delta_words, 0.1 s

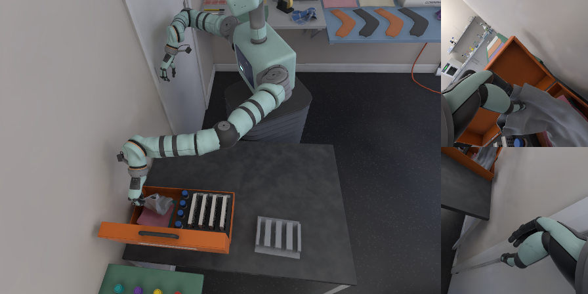R -312 788 1021, 0 100 0, -68 0 -74, 24, tips 13 21 105, 18 57 105, 4 58 105. L -346 809 374, -1 100 -4, 11 4 99, 0, tips 14 -30 106, 18 -42 105, 5 -39 106. Base. Camera 1010, -6 80 59, 100 8 0

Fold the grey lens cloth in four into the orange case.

R right 0 tipaway 0 open 1t500500500i500500500m500501500 L left 1 down 10 near 9 tipnear 3 cw 1t502475490i498514494m499508495 B500500500
